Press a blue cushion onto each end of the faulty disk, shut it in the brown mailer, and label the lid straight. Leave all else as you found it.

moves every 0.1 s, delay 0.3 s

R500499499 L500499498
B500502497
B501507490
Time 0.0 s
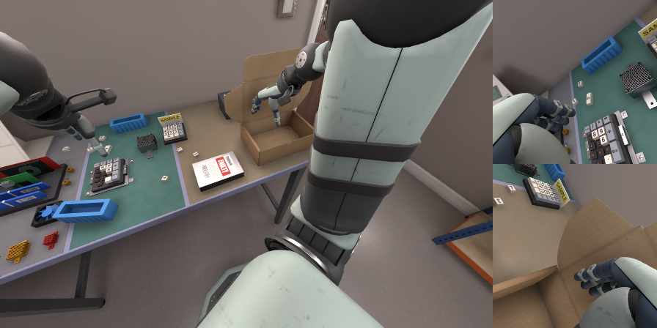C551 R515577362499600501428499570081t513490603i518589604m503590605r489590602e524501287 L410566322500600501572501431081t513510603i518411604m503411605r489410602e434517237 E453551

B503514480
B505522469
B506529459
L499500498 B508535450
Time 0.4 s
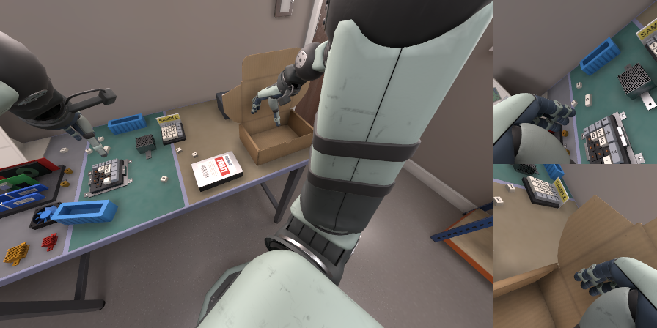C551 R515577362499600500428499570081t513490603i518589604m503590605r489590602e523501286 L409566322500600501572501431081t513510603i518411604m503411605r489410602e433517237 E453551

B510541442
B511546434
B512550428
R500499498 B513554423
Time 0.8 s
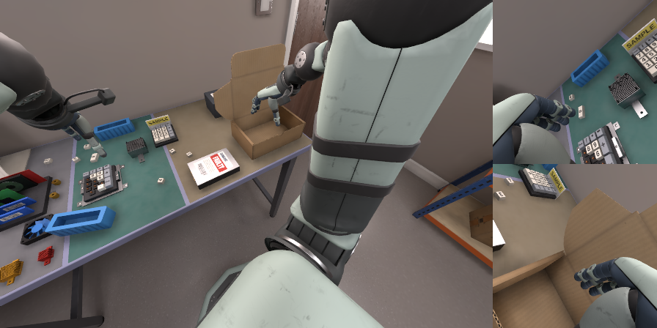C551 R514577362499600501428499570081t513490603i518589604m503590605r489590602e524501288 L409566322500600501572501431081t513510603i518411604m503411605r489410602e435517237 E453551

B514557419
B515558417
B515558416
B515558417
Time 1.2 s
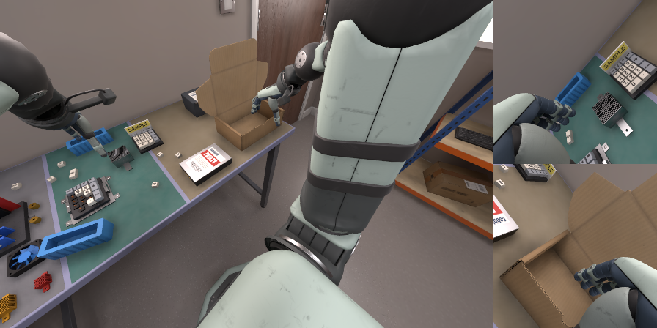C551 R515577362499600500428499570081t513490603i518589604m503590605r489590602e524501289 L409566322500600501572501431081t513510603i518411604m503411605r489410602e436517237 E453551

B515557419
B514555421
B513552425
B512548431
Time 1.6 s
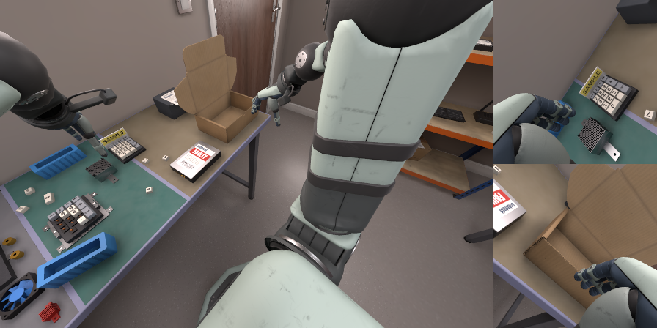C551 R515577362499600501428499570081t513490603i518589604m503590605r489590602e524501289 L409566322500600501572500431081t513510603i518411604m503411605r489410602e436517237 E453551

B510543438
B508538446
B507532455
B506526464
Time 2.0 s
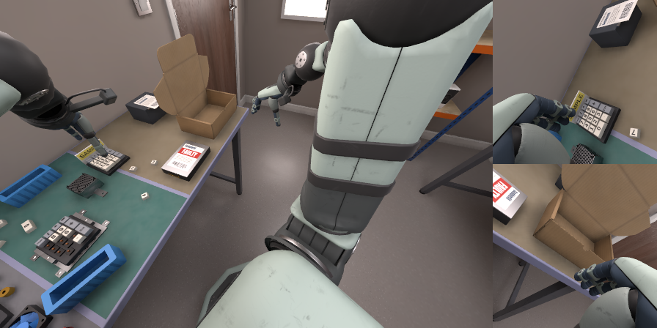C551 R515576362500600501428499570081t513490603i518589604m503590605r489590602e524501289 L410566323500600501572501431081t513510603i518411604m503411605r489410602e436517238 E453551

B504518473
B502511484
hold
hold
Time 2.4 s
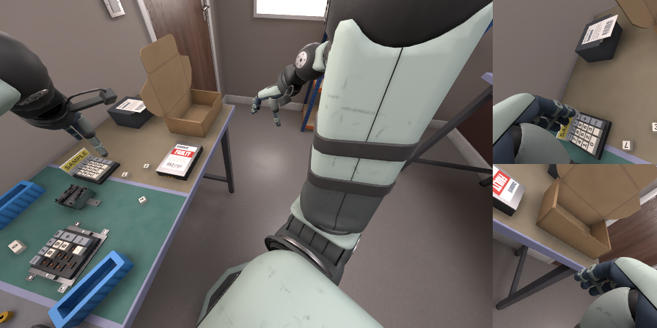C551 R515576362500600501428499570081t513490603i518589604m503590605r489590602e524501287 L410566323500600501572500431081t513510603i518411604m503411605r489410602e435517238 E453551

hold
hold
hold
hold
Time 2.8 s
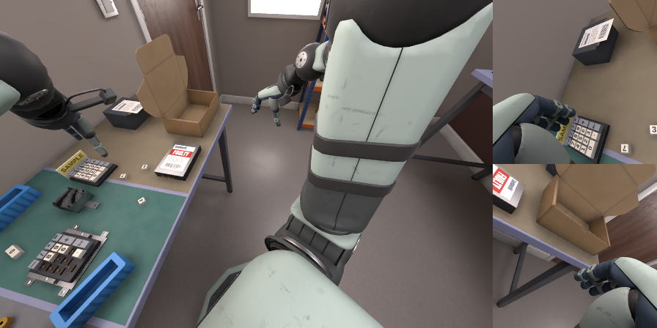C551 R515577362499600501428499570081t513490603i518589604m503590605r489590602e524501287 L410566322500600501572501431081t513510603i518411604m503411605r489410602e434517237 E453551

E510499
E534497
E568494
E602490
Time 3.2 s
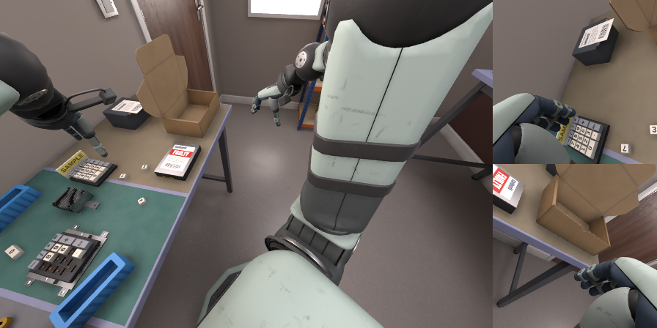C551 R515577362500600501428499570081t513490603i518589604m503590605r489590602e524501287 L410566322500600501572501431081t513510603i518411604m503411605r489410602e434517237 E453551

E629488
E644486
E647486
E637487
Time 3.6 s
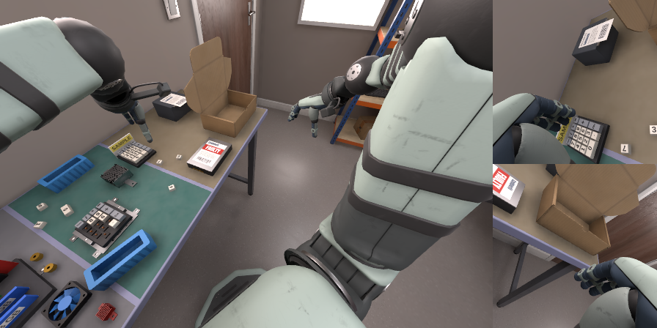C550 R551577351500600501451499587081t513490603i518589604m503590605r489590602e538501277 L439566343500600501550501413081t513510603i518411604m503411605r489410602e439517255 E470549

E614490
E580493
hold
hold
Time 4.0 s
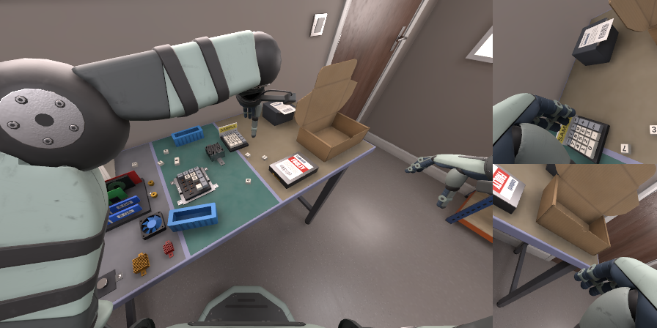C546 R610578300500600501509499600081t513490603i518589604m503590605r489590602e558502245 L513567356500600500492501400081t513510603i518411604m503411605r489410602e463518284 E504546

hold
hold
hold
hold
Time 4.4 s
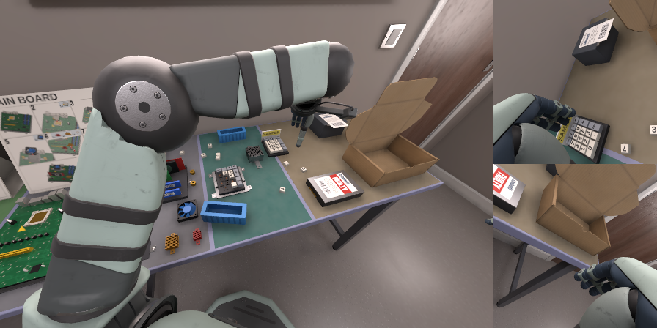C545 R622579275500600501529499596081t513490603i518589604m503590605r489590602e560503232 L539568350501600500472501404081t513510603i518411604m503411605r489410602e475519290 E516545

hold
L490503508500497498500t500497501i500503501m500503500r500503500
L480508520500495496500t500494501i500506501m500507500r500507500
L467514533500491494500t500491501i500509501m500509500r500509500
L459518542500489492500t500494500i500505500m500505500r500505500
L456520545500488491500t500496500i500504500m500505500r500505500
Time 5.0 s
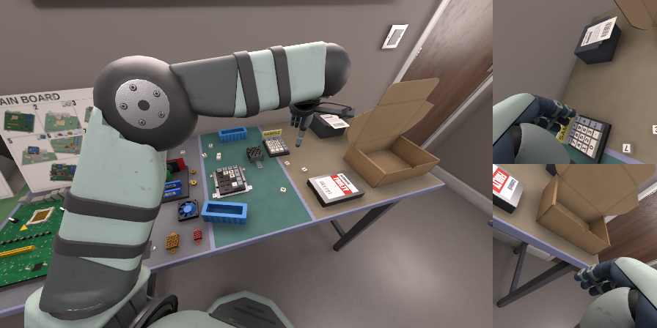C545 R622579274500600501530499596081t513490603i518589604m503590605r489590602e559503232 L537569353502600500474501404081t513509604i518413605m503412605r489412602e474519291 E516545

L455520546500488491500t500499500i500499500m500501500r500504500
L455519545500487491500t500486501i500508501m500505500
L456519545500487491500t500498500i500501500m500501500r500501500
L456520545500488491500t500497500i500501500m500501500r500501500
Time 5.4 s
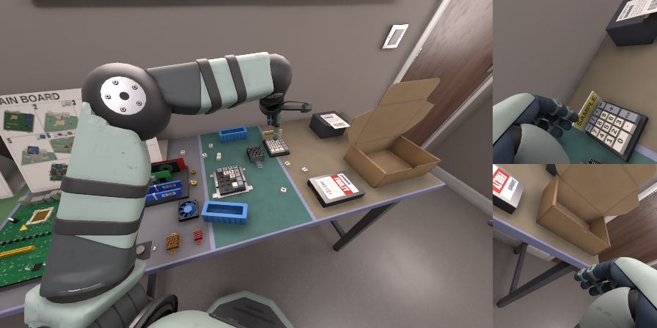C545 R623579274500600501530499596081t513490603i518589604m503590605r489590602e560503232 L522576370513599501489502401068t513501604i518421605m503420605r490420602e463522300 E516545

L456520546500488491500t501483499i500509500m500506500
L456519546501487491500t500502499i500500499m500501500
L457519544501488491500i500498499
L465516536501490493500
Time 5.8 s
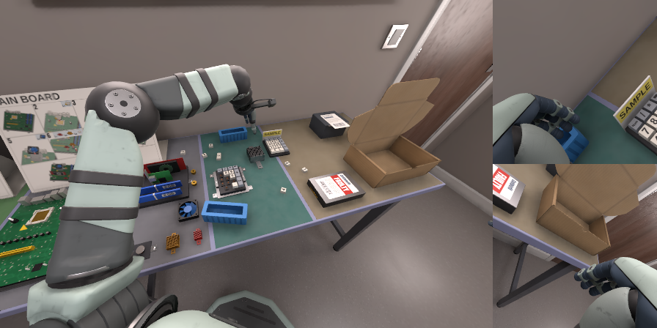C545 R623579274500600501530499596081t513490603i518589604m503590605r489590602e560503232 L502586392527596504509502400054t513491605i518425606m503424605r490423602e451533310 E516545

L474511526500493495500t500505500
L487505513500496497500
hold
hold
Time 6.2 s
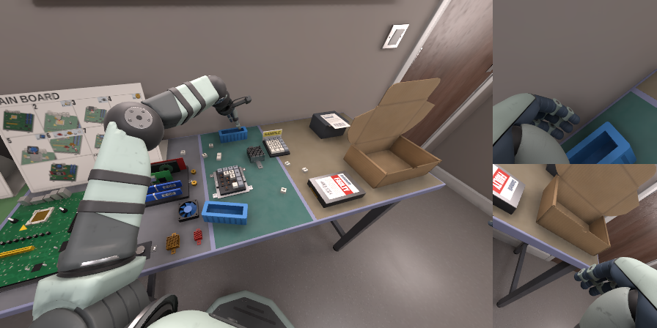C545 R623578274500600501530499596081t513490603i518589604m503590605r489590602e560503232 L489592407535593508523500403060t513496604i518424605m503424605r490423602e449541315 E516545

hold
L499499499
hold
L499503498
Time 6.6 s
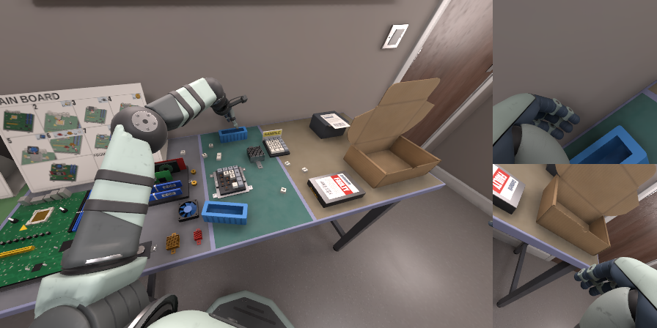C545 R623579274500600501530499596081t513490603i518589604m503590605r489590602e560503232 L487593409537593509525500403062t513498604i518424605m503424605r490423602e449543316 E516545

L498511495500499500500
L497519494
L497524496
L498523497
L499519498
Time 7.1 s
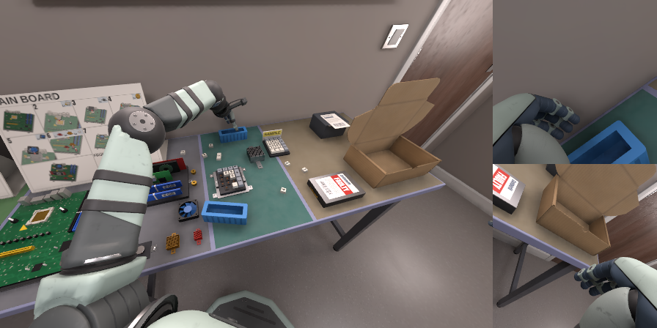C545 R623579274500600501530499596081t513490603i518589604m503590605r489590602e560503232 L487596408536593509526500403062t513498605i518424605m503424605r490423602e448544316 E516545

L500511498
L500504499
hold
hold
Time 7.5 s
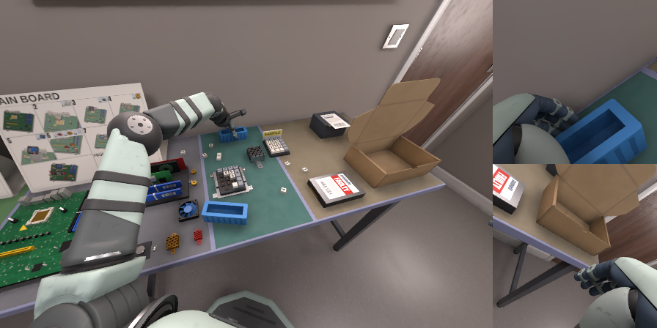C545 R623579274500600501530499596081t513490603i518589604m503590605r489590602e560503232 L486605408536593509526500403062t513498605i518424605m503424605r490423602e445546317 E516545

hold
hold
L499499498
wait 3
L499499499t500496500i500504500m500504500r500504500
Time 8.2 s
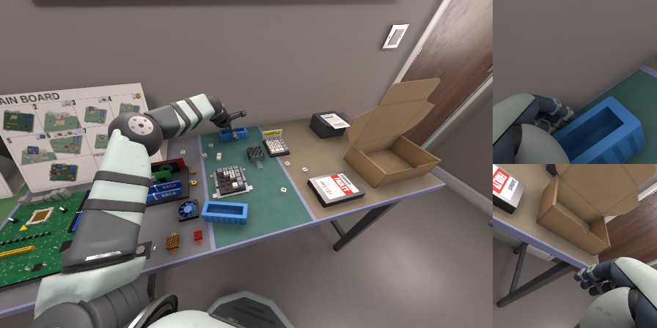C545 R623579274500600501530499596081t513490603i518589604m503590605r489590602e560503232 L486606408536593509526500403062t513498605i518424605m503424605r490423602e445547318 E516545

Lt500493500i500508500m500507500r500507500
Lt500490500i500511500m500510500r500510500
Lt500489500i500511500m500510500r500510500
Lt500489500i500511500m500511500r500511500
Lt500499500i500501500m500499500r500505500
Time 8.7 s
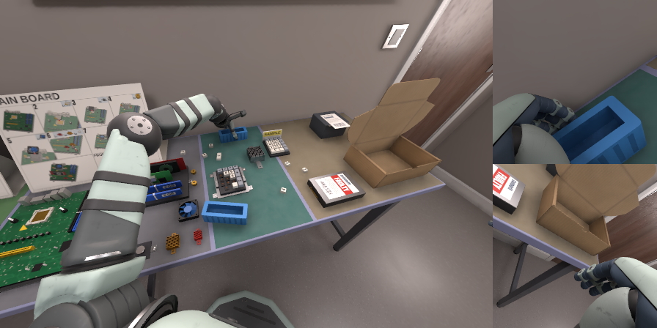C545 R623579274500600501530499596081t513490603i518589604m503590605r489590602e560503232 L486606408536593509526500403055t513495605i518428605m504427605r490427602e444547317 E516545

Lt500493499i500501499m500498499r500501500
Lt500487498i500503499m500499499r500501500
Lt500487498i500505499m500502499
Lt500487498i500509499m500505499
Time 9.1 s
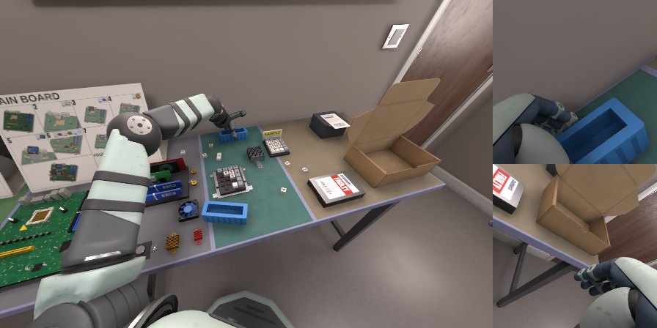C545 R623579274500600501530499596081t513490603i518589604m503590605r489590602e560503232 L486605408536593509526500403042t513490605i518436606m503436606r489437602e444547317 E516545

Lr500503499
Li500509499
Lt500488498m500503500
L499496499t500487498m500503500
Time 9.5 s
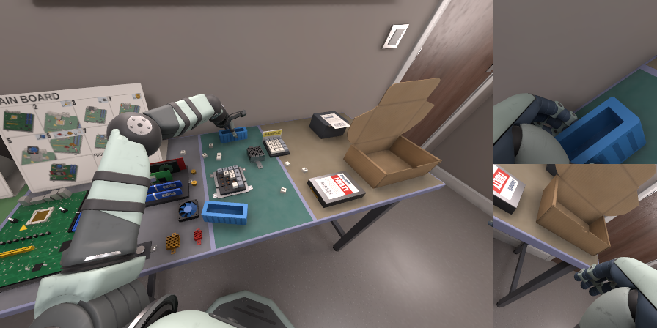C545 R623579274500600501530499596081t513490603i518589604m503590605r489590602e560503232 L486606408536593509526500403038t513486604i518436605m503436605r489436603e444547317 E516545

L499491498m500504500
L499479498e502496499
L499465498i499508499
L503457489
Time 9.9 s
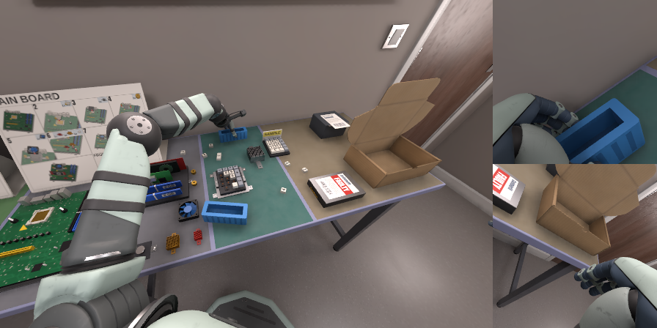C545 R623579274500600501530499596081t513490603i518589604m503590605r489590602e560503232 L486605407536593509526499403034t513484604i518438605m503437605r489437602e444547317 E516545

L512459473
L519467458t501488498i500508499m500504499
L523478448501500501500
L526484443
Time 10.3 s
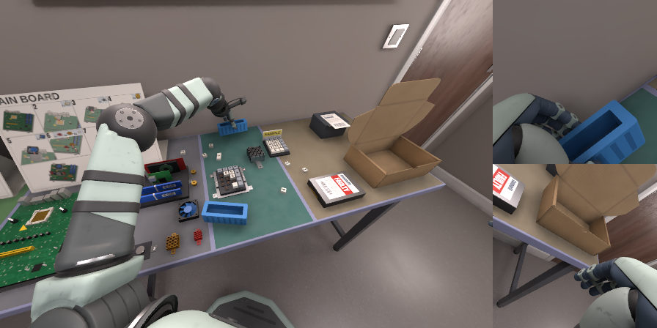C545 R623579274500600501530499596081t513490603i518589604m503590605r489590602e560503232 L488589402537593509526500403032t513483604i517439605m503438605r489438602e443538313 E516545

L527487442500500501500
L527488442500500501500
L527491442
L527495442500500501500
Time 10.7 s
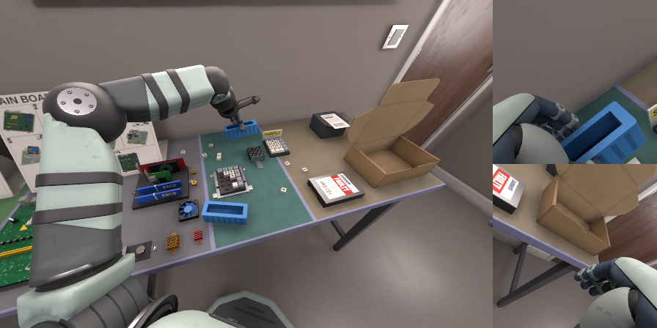C545 R623579274500600501530499596081t513490603i518589604m503590605r489590602e560503232 L497582383536593511526501403031t513482604i517439605m503439605r489438602e439530307 E516545

L527499443
L526503443500500501500e518488489
L526507444e523487486
L525511445500501501500e528484480
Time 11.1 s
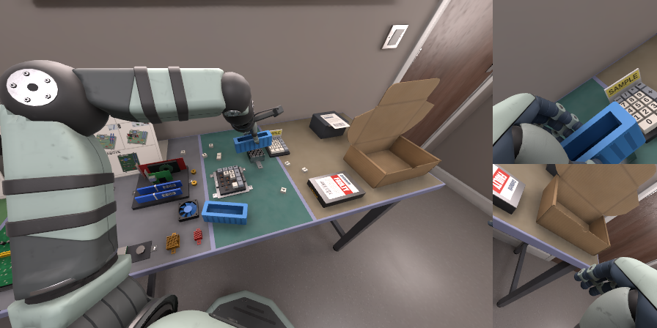C545 R623579274500600501530499596081t513490603i518589604m503590605r489590602e560503232 L509579357535593512526502403030t513482604i517440605m503439605r489438602e442520299 E516545

L525514446
L524514446500500501500
L524515447t500488498i500509498m500505499r500501500
L522518451501500501500
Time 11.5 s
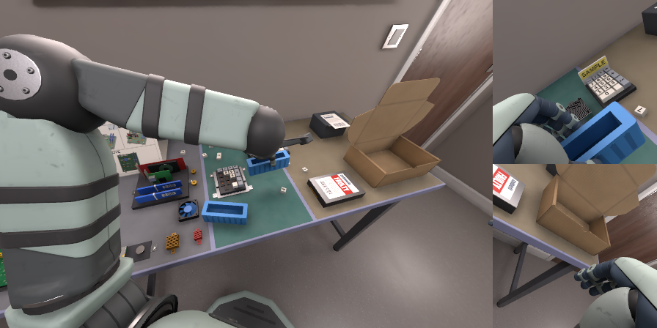C545 R623578274500600501530499596081t513490603i518589604m503590605r489590602e560503232 L519583336534593512525503403030t513482604i517440605m503439605r489438602e450515294 E516545

L518523458e538496477
L512528471e533501483
L505531486
L500527496
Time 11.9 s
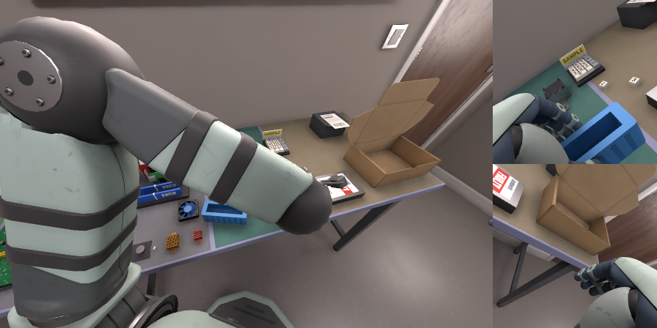C545 R623579274500600501530499596081t513490603i518589604m503590605r489590602e560503232 L529591314533594513525505403029t512482604i518440605m503440605r489439602e469512283 E516545

L498519500
L499511500
L499507499
L499504499
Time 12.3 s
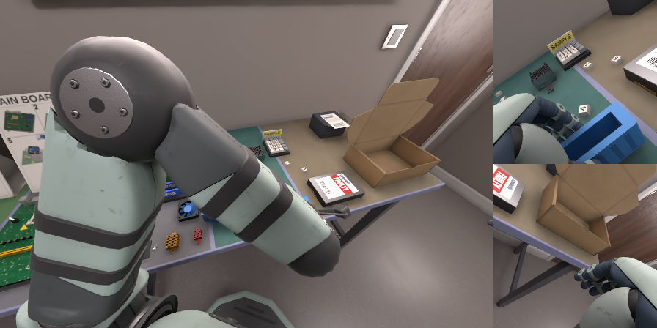C545 R623579274500600501530499596081t513490603i518589604m503590605r489590602e560503232 L531603310533594513525504403029t512482604i518441605m503440605r489439602e477515282 E516545

L499503499
hold
hold
hold
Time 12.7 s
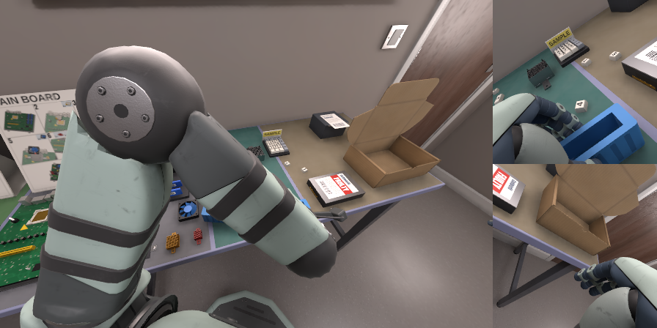C545 R623579274500600501530499596081t513490603i518589604m503590605r489590602e560503232 L531604310533594513525505403029t512481604i518441605m503440605r489439602e478516283 E516545

L499499500t502489497r500501500
hold
L499500499
L499500499
hold
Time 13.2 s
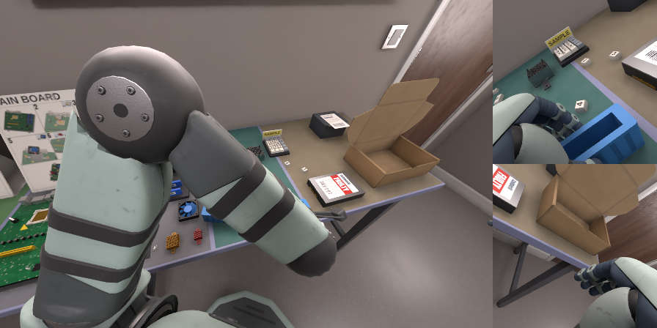C545 R623579274500600501530499596081t513490603i518589604m503590605r489590602e560503232 L531604311533594513525504403029t513481604i518441605m503440605r489439602e478516283 E516545

hold
Lt500491499i500507499m500503500
Lt500497500i500502500m500501500
Lt500501500i500499500m500499500
Lr500499500
Li500499500m500499500r500498500
Lt500500499m500499500r500498500
Lt500501500i500498500m500497500r500497500
Lt500506500i500493500m500493500r500494500
Lt500510500i500489499m500490499r500491500
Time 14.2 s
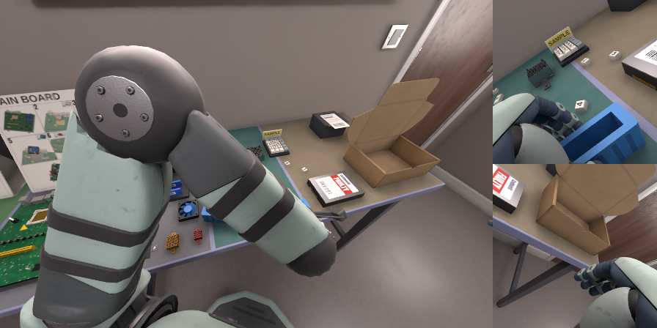C545 R623579274500600501530499596081t513490603i518589604m503590605r489590602e560503232 L531604310533594513525504403034t513484604i518438606m503438605r489438602e478516283 E516545

Lt500512501i500488500m500490500r500489500
Lt500508500i500493500m500493500
Lt500503500
L499498499
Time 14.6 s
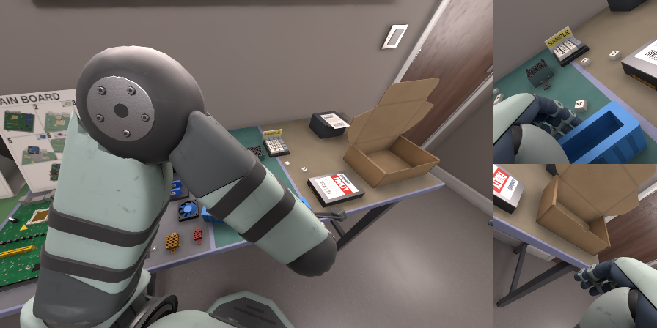C545 R623579274500600501530499596081t513490603i518589604m503590605r489590602e560503232 L531604310533594513525504403050t513492604i518429605m503429605r489430602e478516283 E516545

L499490499
L499481499
L499474499
L499472499
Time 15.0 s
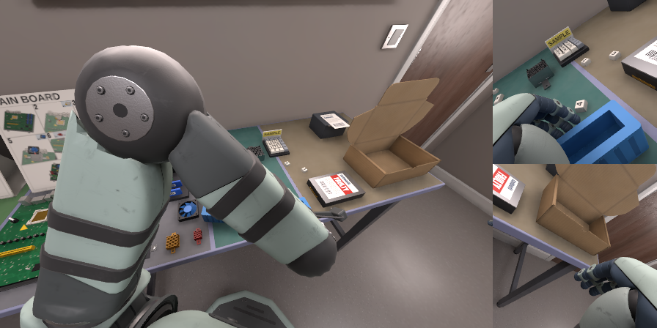C545 R623579274500600501530499596081t513490603i518589604m503590605r489590602e560503232 L531603310532594513525504403060t513497604i518424605m503425605r489424602e477515282 E516545

L499472499
L499473500
L499482499
L499492499
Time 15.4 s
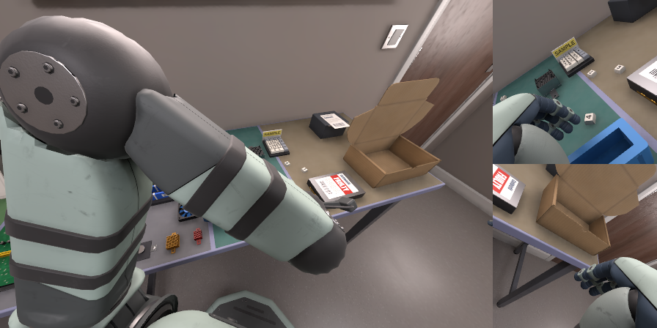C545 R623579274500600501530499596081t513490603i518589604m503590605r489590602e560503232 L531592310533594513525504403060t513497604i518424605m503424605r489424602e471511279 E516545

hold
hold
hold
hold
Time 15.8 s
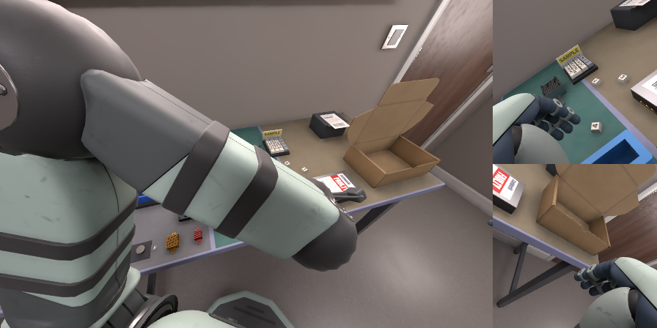C545 R623579274500600501530499596081t513490603i518589604m503590605r489590602e560503232 L531587310533594513525504403060t513497604i518424605m503424605r489424602e469509278 E516545

hold
L498500500
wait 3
Lt500501500i500499499
Lt500508500i500490498m500495500r500498500
Lt499521496i500478493m500483496r500489498
